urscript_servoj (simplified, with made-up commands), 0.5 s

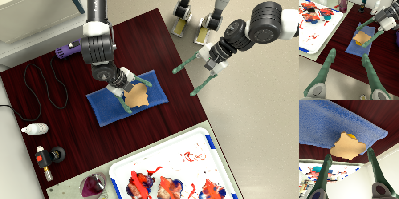R joints 128 15 -94 46 -66 25 53, 791 -108 71, 13 49 -86, -97 26 0, 124. L joints 145 26 -105 113 -51 -22 143, 677 44 165, 62 -37 -69, -51 -86 0, 92. Torso joints 339. Camera 866 -14 1000, -9 -5 -99, -37 93 -1
right: servoj([2.2329, 0.2599, -1.6418, 0.8087, -1.1553, 0.4388, 0.9184])
right: rq_move(1)
left: servoj([2.5369, 0.4622, -1.8279, 1.9651, -0.8934, -0.3860, 2.4918])
left: rq_move(65)
set_torso([0.339])

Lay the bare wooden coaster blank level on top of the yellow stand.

right: servoj([2.3129, 0.3140, -1.6028, 0.8771, -1.2430, 0.4486, 0.9349])
left: servoj([2.5373, 0.4611, -1.8278, 1.9651, -0.8944, -0.3862, 2.4930])
